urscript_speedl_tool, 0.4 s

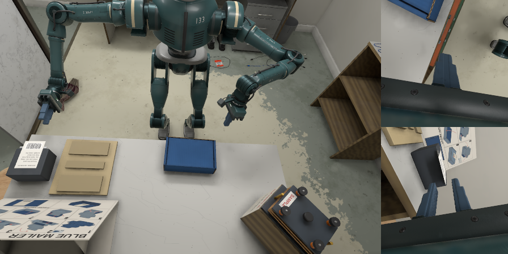R -542 805 495, 5 0 -100, 0 -100 0, 26. L 241 772 506, -14 97 -20, -18 18 97, 0. Base. Camera 1687, 9 85 52, 99 -10 0

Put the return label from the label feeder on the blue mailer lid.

speedl(in_tool([-0.006, -0.007, 0.160, 0.00, 0.00, 0.00]), a=5) # right
rq_move(201) # right
speedl(in_tool([0.000, 0.000, 0.000, 0.00, 0.00, 0.00]), a=5) # left
rq_move(255) # left
set_base([0.000, 0.000, 0.000])
